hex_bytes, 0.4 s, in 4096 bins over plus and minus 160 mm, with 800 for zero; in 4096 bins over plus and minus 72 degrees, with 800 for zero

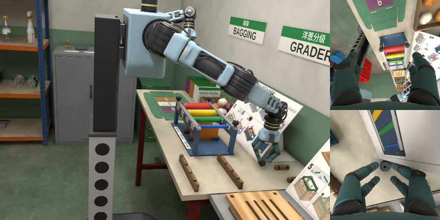R 473 575 1088, 0 100 0, 99 0 -13, 25, tips 19 -21 131, 19 20 131, -19 20 131, -19 -20 131. L 144 260 1599, 0 92 -39, 100 0 -1, 112, tips 19 66 131, 19 -66 131, -19 -66 131, -19 66 131. Base. Camera 620, 3 35 94, 100 -10 0

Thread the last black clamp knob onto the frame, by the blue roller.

8148038C48017FE7F2C7E800800800800800800800800800800800800800800800800800800000800800800800800800800800800800800800800800800
